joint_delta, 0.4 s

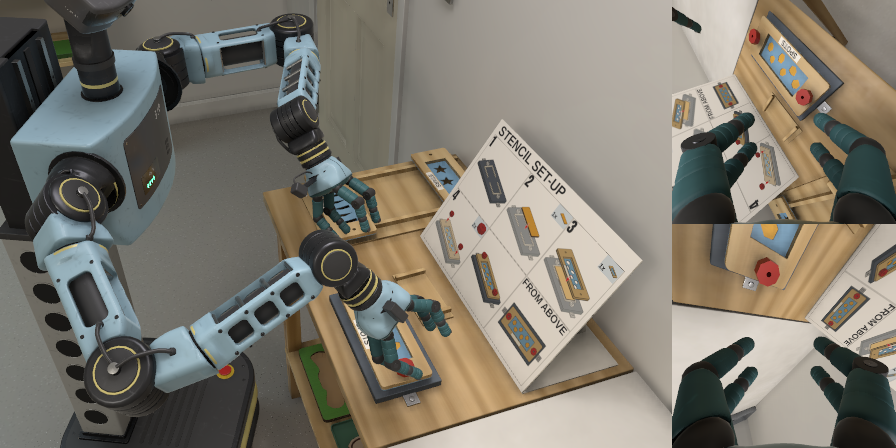R joints 52 54 -42 104 -132 78 167, 611 -293 151, 64 -1 -76, 50 76 41, 61, tips 19 -38 131, 19 39 131, -19 38 131, -19 -38 131. L joints 92 33 -92 119 -122 65 -111, 484 -22 151, 53 -37 -76, -72 29 -63, 61, tips 19 38 131, 19 -39 132, -19 -39 131, -19 39 132. Torso joints 590. Base. Camera 552 -961 952, -8 76 -65, 99 11 0

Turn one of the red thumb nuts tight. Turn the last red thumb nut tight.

done
